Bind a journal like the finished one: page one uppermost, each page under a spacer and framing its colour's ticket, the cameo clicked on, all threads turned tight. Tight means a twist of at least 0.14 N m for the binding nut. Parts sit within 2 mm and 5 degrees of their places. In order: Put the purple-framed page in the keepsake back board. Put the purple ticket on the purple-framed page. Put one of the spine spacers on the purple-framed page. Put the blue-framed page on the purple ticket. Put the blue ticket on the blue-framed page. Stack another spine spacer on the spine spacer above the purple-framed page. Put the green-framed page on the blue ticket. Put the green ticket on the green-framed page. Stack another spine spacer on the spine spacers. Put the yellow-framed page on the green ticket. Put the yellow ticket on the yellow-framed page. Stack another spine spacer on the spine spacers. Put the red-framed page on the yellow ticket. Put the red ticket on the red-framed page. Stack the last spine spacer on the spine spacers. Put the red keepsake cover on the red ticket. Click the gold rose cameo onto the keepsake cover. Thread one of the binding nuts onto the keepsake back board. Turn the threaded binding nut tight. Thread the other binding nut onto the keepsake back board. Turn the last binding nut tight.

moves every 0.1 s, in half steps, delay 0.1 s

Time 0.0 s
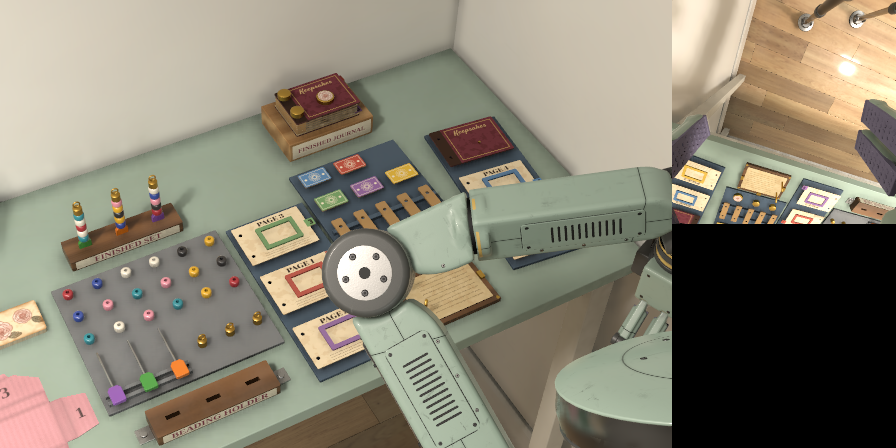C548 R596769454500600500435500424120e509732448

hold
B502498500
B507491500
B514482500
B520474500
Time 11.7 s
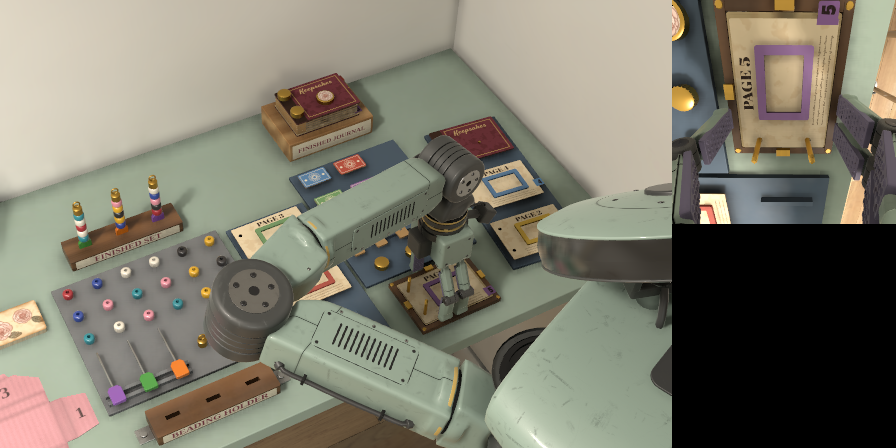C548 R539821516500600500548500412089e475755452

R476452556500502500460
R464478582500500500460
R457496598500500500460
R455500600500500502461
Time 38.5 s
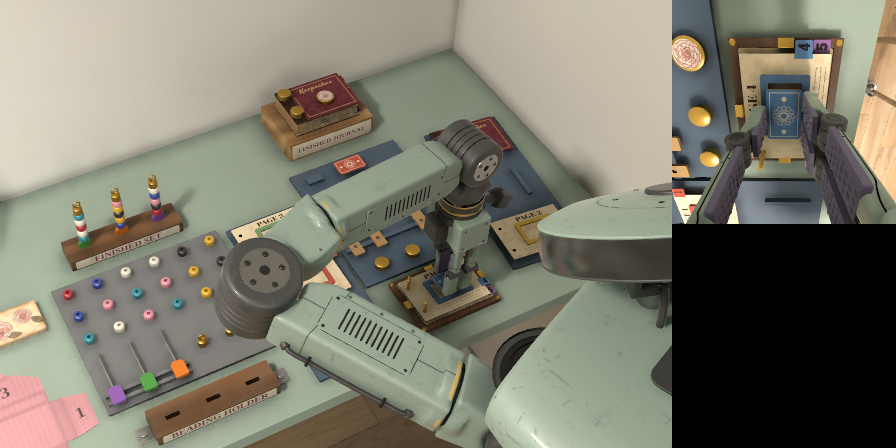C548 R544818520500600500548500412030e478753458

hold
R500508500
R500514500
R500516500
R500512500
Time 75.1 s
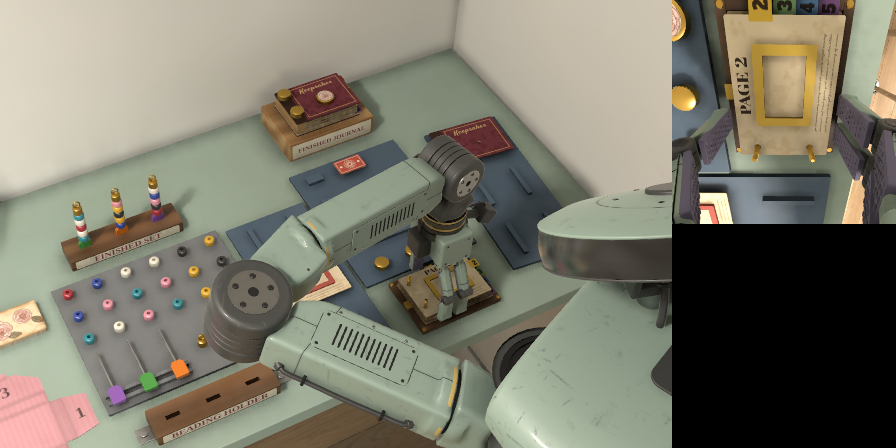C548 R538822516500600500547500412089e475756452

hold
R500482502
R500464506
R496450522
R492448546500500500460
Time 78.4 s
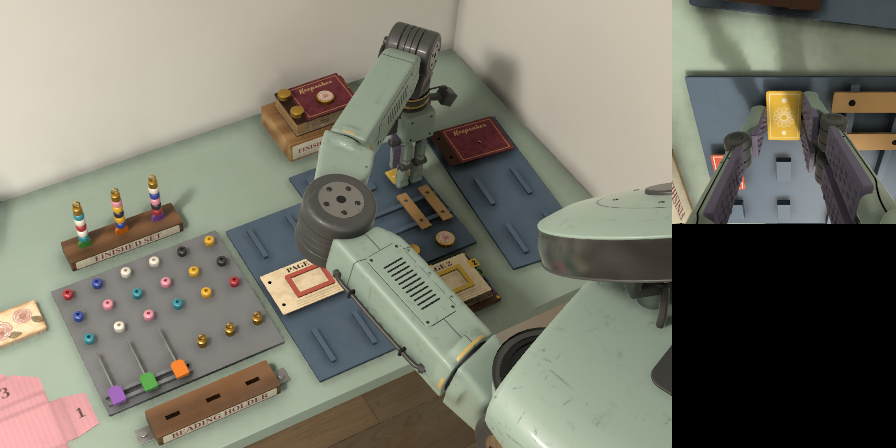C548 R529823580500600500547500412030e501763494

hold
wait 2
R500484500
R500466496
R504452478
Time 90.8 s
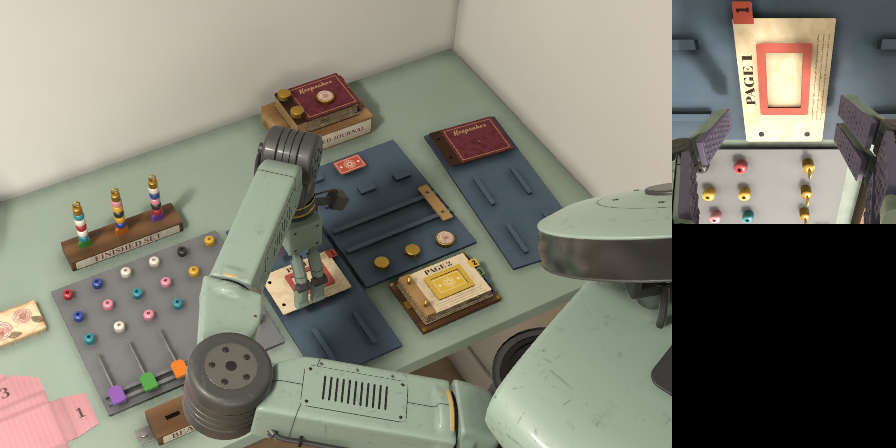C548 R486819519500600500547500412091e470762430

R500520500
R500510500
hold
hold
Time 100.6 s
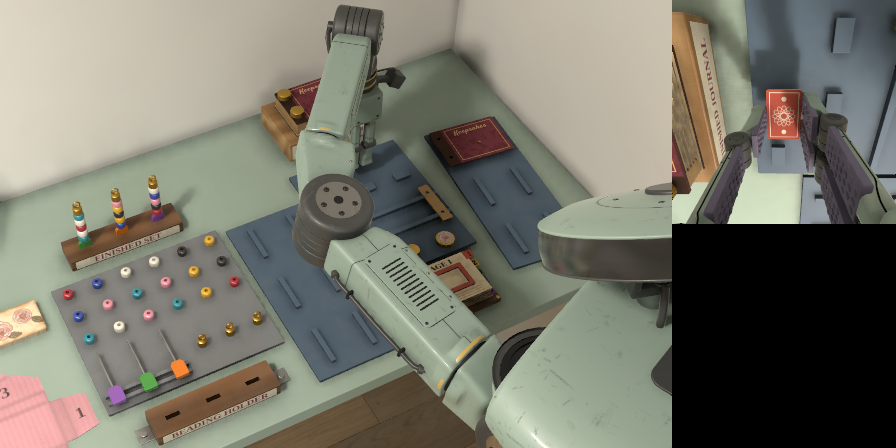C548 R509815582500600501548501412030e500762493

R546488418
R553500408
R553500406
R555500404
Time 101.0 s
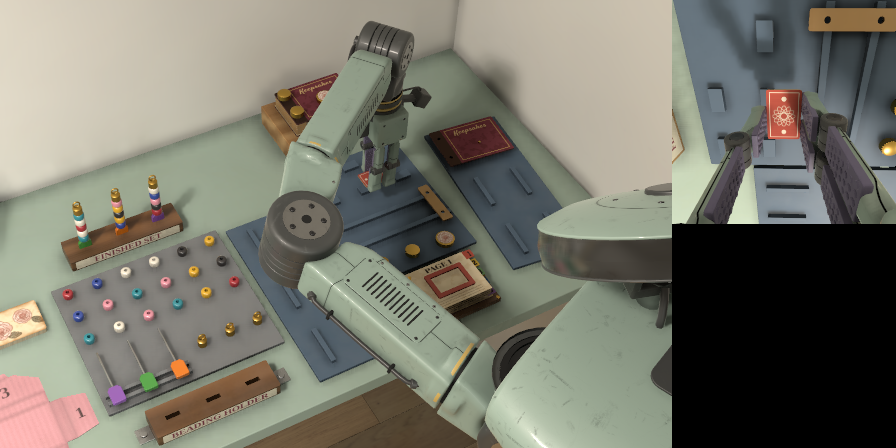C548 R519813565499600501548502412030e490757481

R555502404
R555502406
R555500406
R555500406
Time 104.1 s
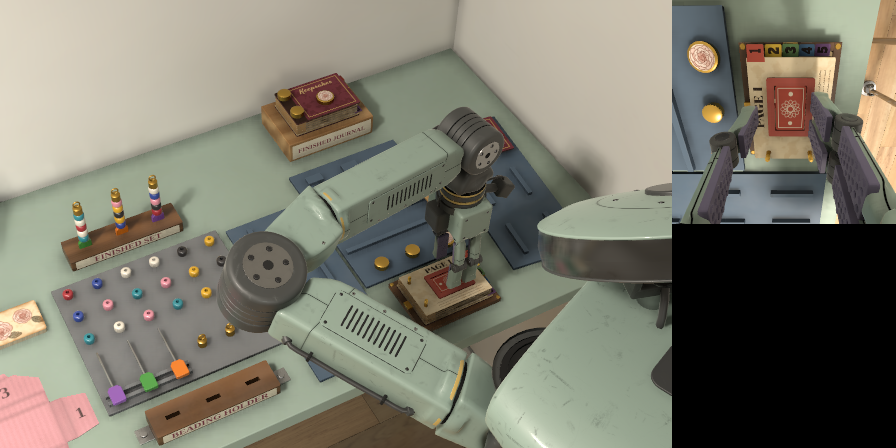C548 R544812523500600501547501412050e479750460

R493496606500500500500
R491500612
R491504610
R493518600
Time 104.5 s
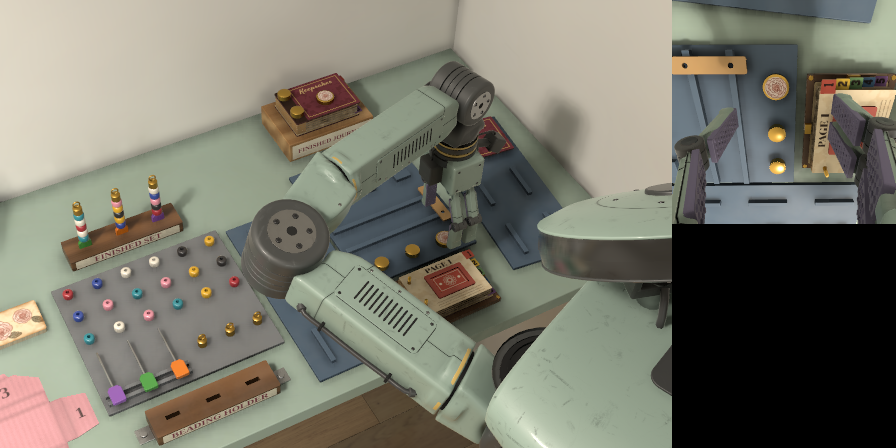C548 R543811547500600499547499412087e489752478

R496530584
R496536562
R496534536
R498520514
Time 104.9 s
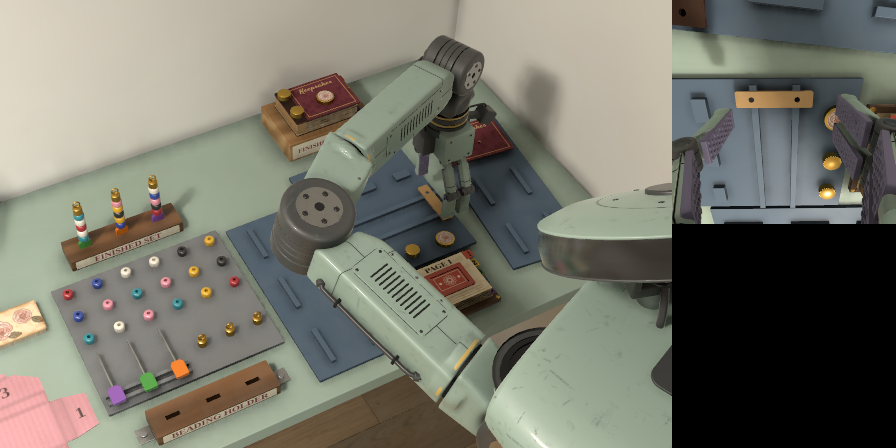C548 R542817563500600499547499412087e494757486

hold
R500500500
hold
R500502500
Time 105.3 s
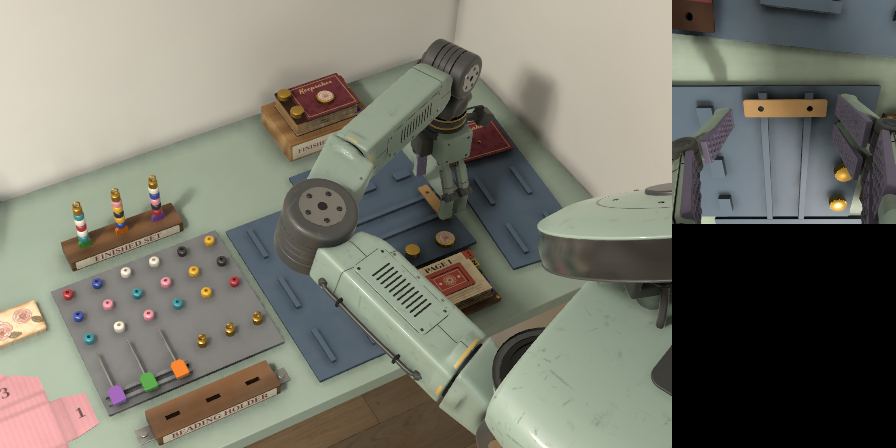C548 R542818563500600500547500412087e494757486

R500514500500498500500
R500526500
R500528500
R500522500
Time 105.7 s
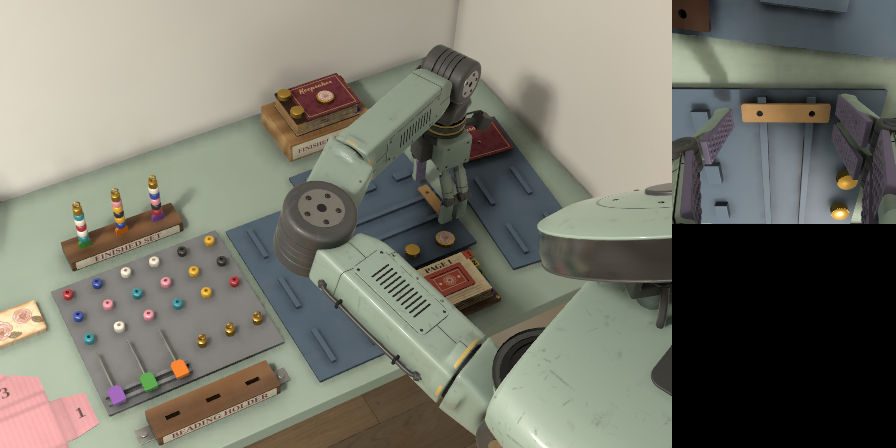C548 R542822563500600500548500412087e494759487

hold
R500504500
hold
R500500500500500500489
hold
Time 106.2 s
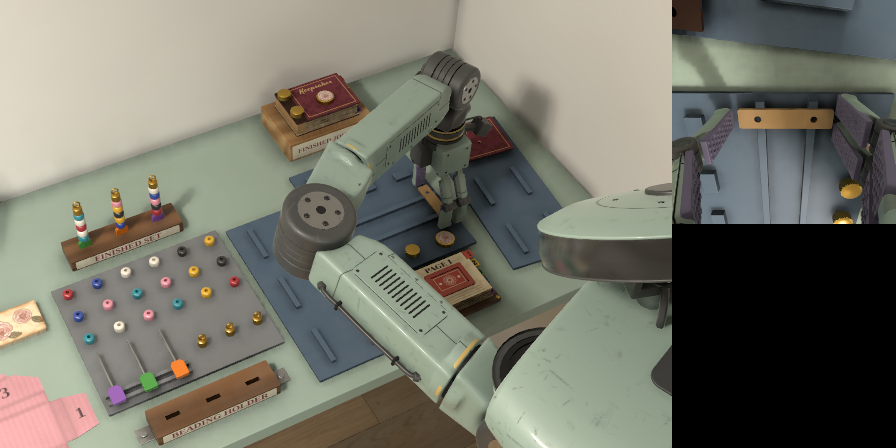C548 R542824563500600500548500412087e494760487

hold
hold
hold
hold
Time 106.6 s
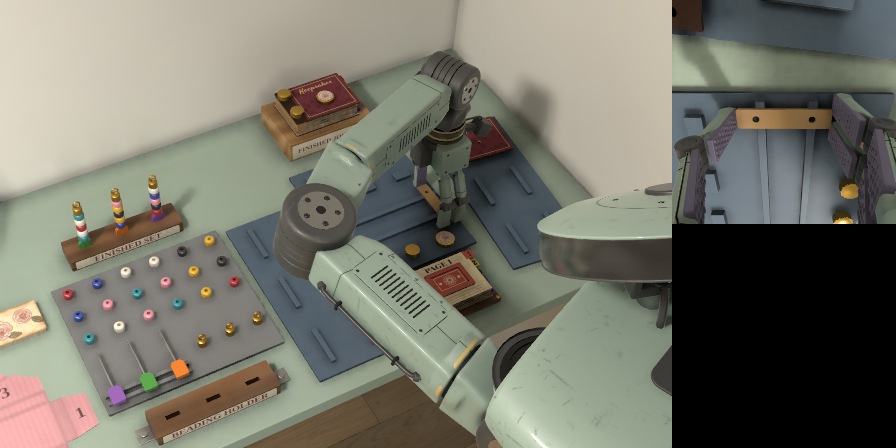C548 R542824563500600500548500412081e494760487

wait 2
R500484500
R500464496
R496446482
R492444460
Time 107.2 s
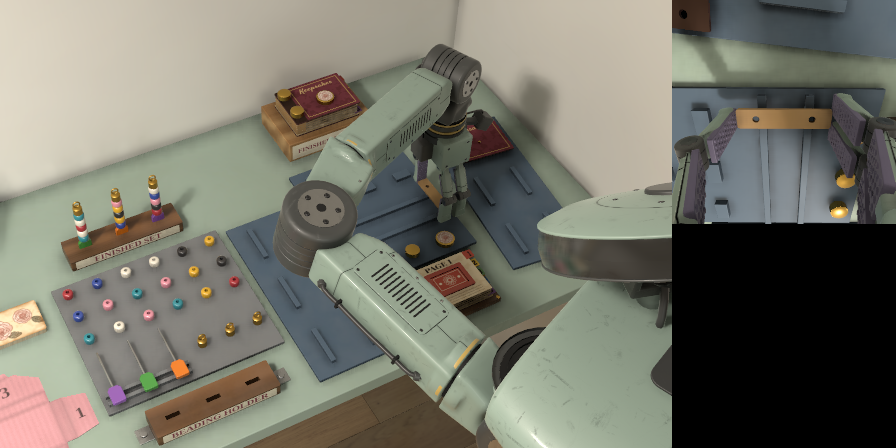C548 R542819563500600500548500412081e494758486

R488462432
R485486410e452492432
R481498394
R479500394
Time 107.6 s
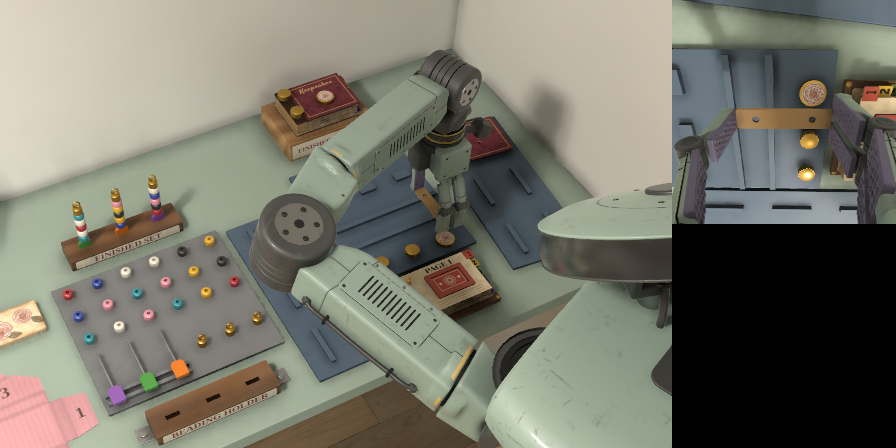C548 R539812548500600501548501412081e487753476

R481500394
R481502396
R483504400
R485508408
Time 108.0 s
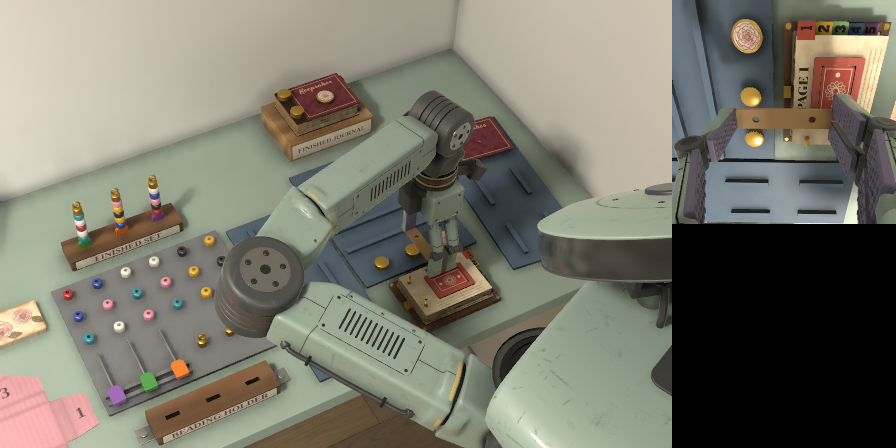C548 R534813524500600501548501412081e477752454

R488510430
R492510456
R496508480
hold
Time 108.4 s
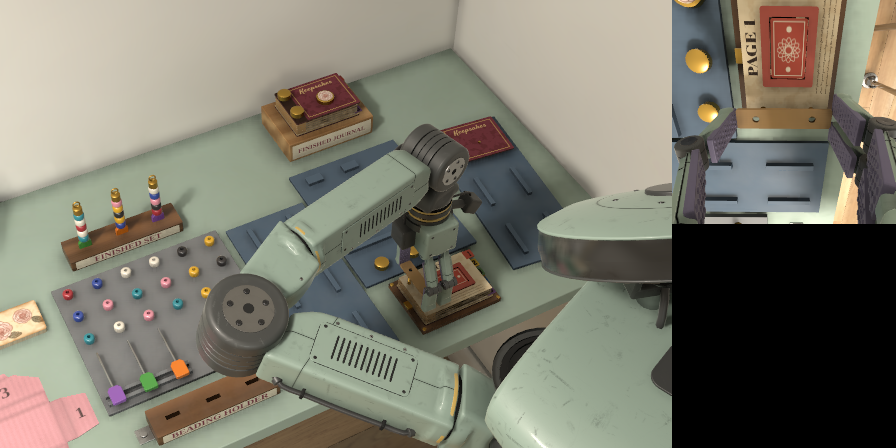C548 R532814513500600500548500412081e474753445

hold
hold
R500502500
R500506500
R500512500500502500500
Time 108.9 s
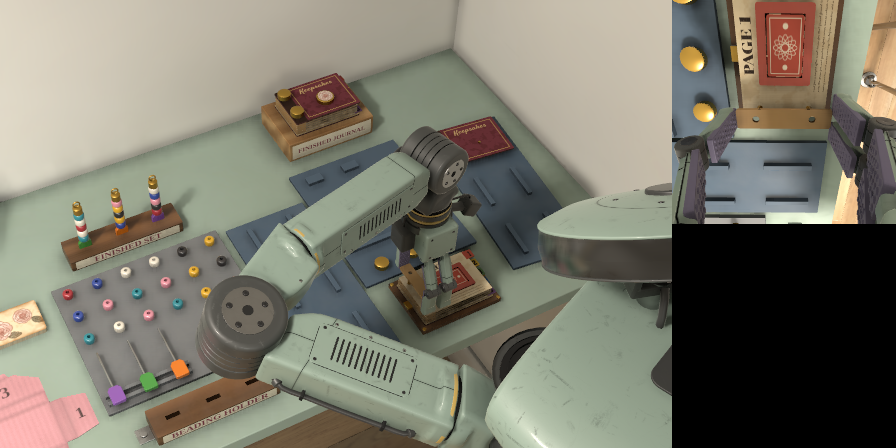C548 R532815513500600500548500412081e474753444

R500516500
R500518500
R500516500
R500512500
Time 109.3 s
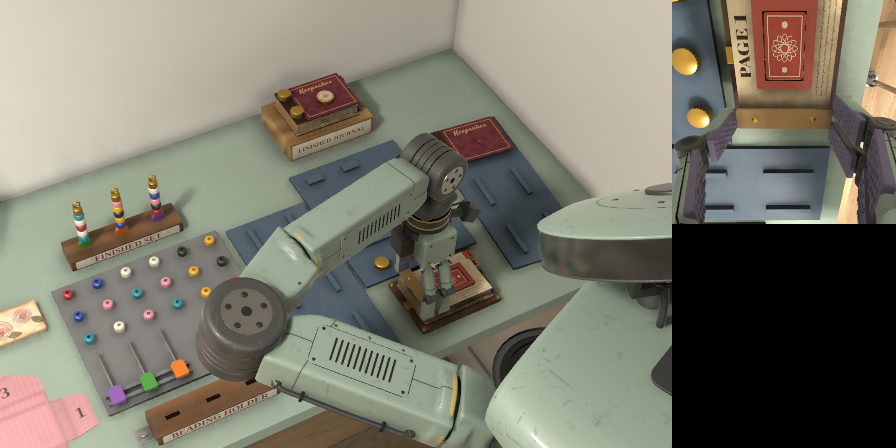C548 R532818513500600500547500412081e473754444

R500510500
R500506500
hold
hold
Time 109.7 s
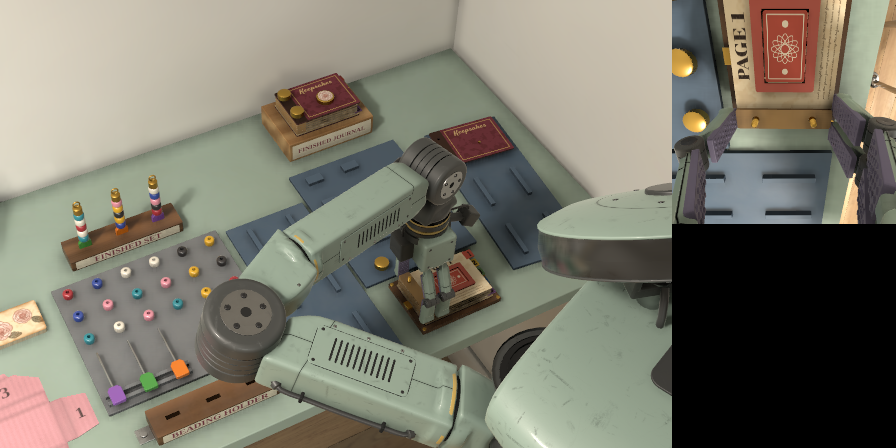C548 R532820513500600500547500412081e473755445

hold
hold
hold
R500500500500500500510
R500500500500500500507
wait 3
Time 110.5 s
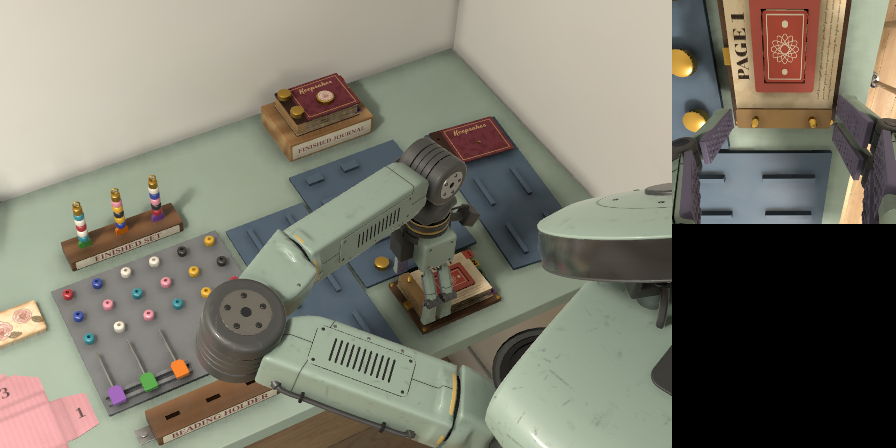C548 R532820513500600500547500412088e473755445

hold
R500484502500500500507
R502468508
R510462534
R518470564500502500500
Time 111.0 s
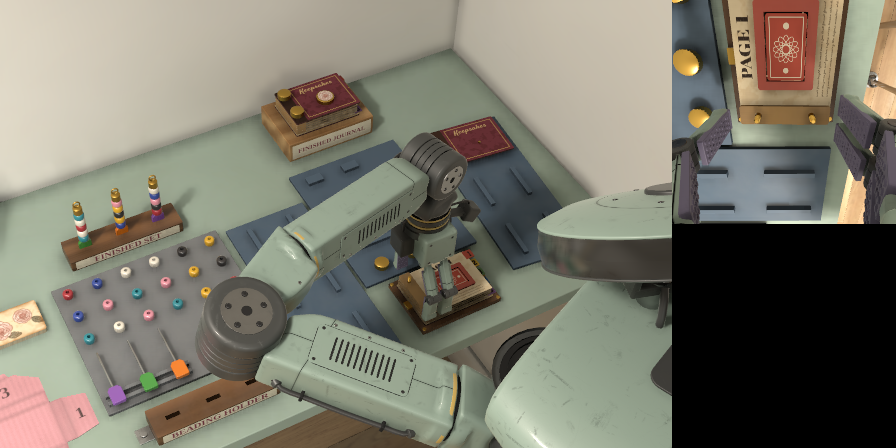C548 R533816514500600500547500412095e474753447

R523484590500504500500
R525494600
R525500602500504500500
R527500604502504500500
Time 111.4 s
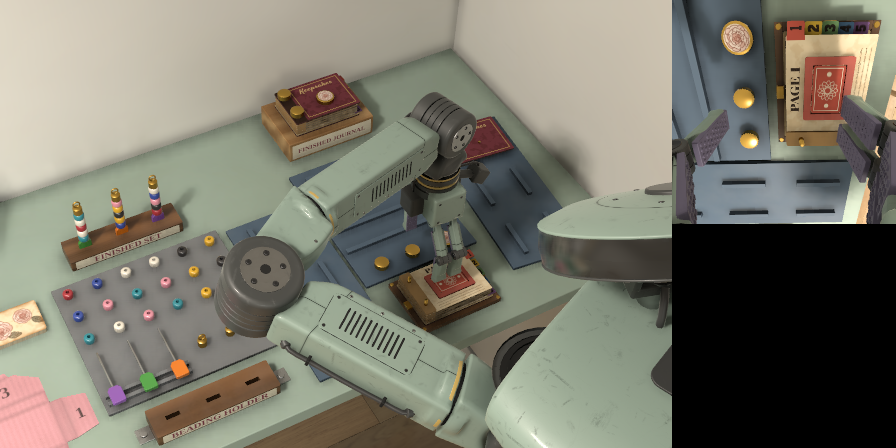C548 R537812533500600499545499411095e481752465

R527500604502504500500
R527500606
R527502604502504500500
R527502606
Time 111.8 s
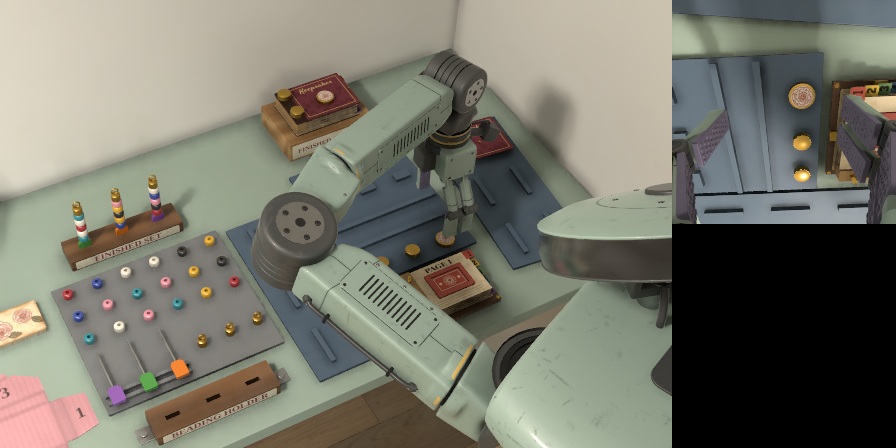C548 R543812554500600499543499410095e493754483

R527502604502504502500
R527500604502504502500
R527500604504504500500
R525504604504504500500
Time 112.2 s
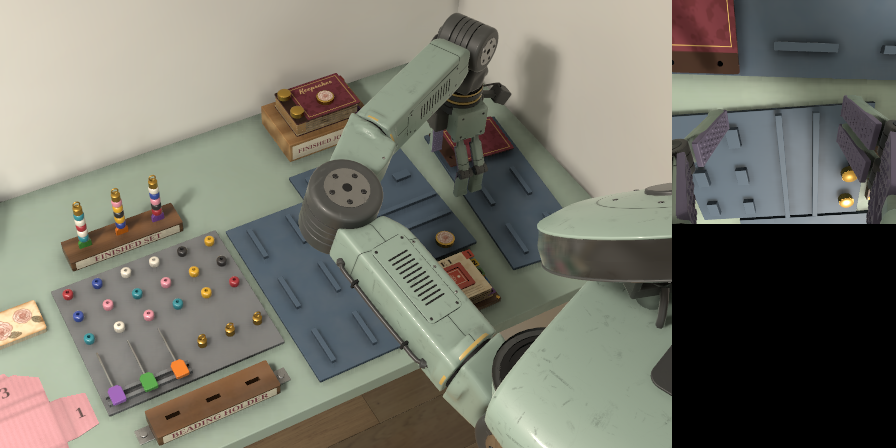C548 R549812573500600499541499409095e504756495

R523514598
R522524584502502502500
R514530560502502502500
R508528536
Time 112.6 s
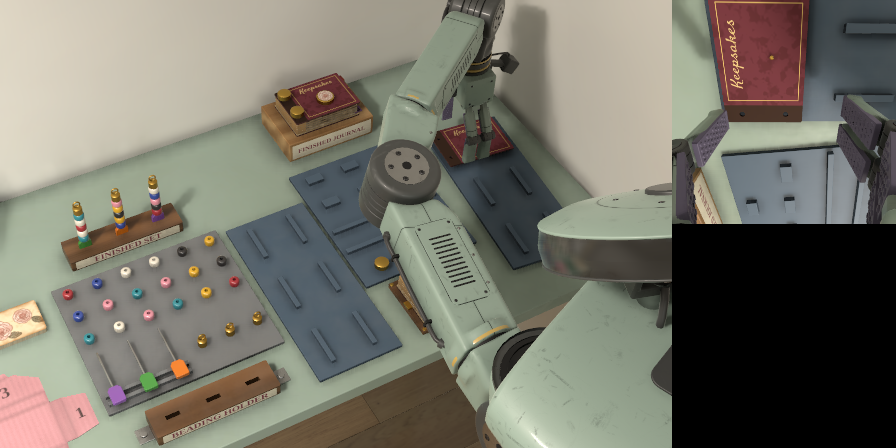C548 R554815594500600499539499408095e528761510

R500518516
R500506506502502500500
hold
hold
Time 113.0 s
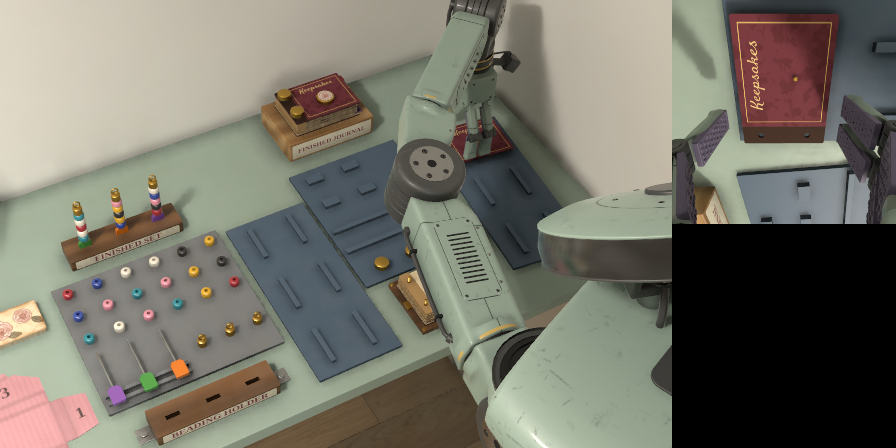C548 R555819597500600500538500407095e530763511

R500514500502498500500
R500528498
R500530498
R498520500
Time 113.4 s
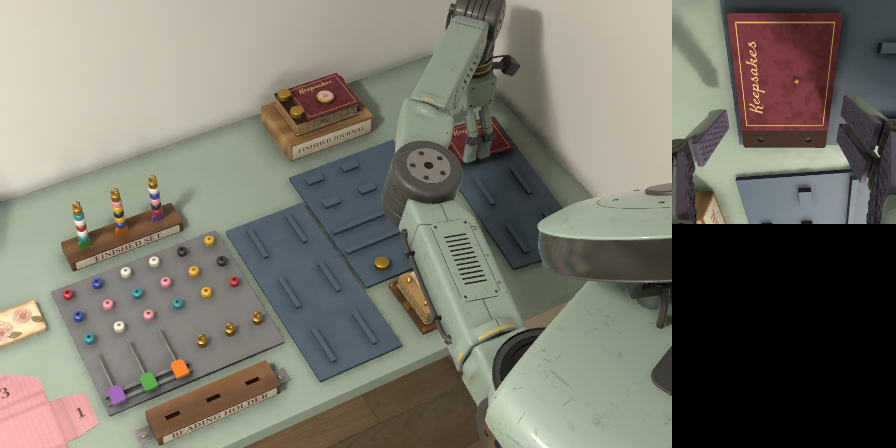C548 R555821597500600501538501408095e529764511

R498510500
hold
hold
hold
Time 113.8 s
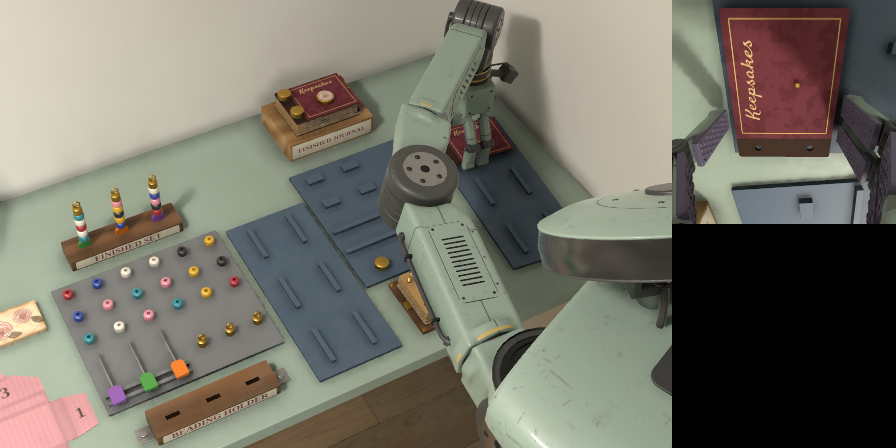C548 R555824597500600501538501408095e528765511

R500500500500500500484
hold
hold
hold
hold
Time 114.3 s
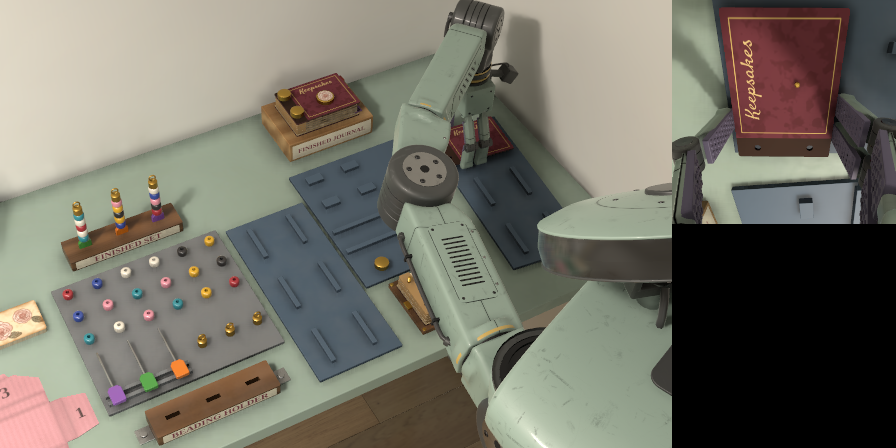C548 R555824597500600501538501408085e528765511

hold
hold
hold
R500484500
R500466498
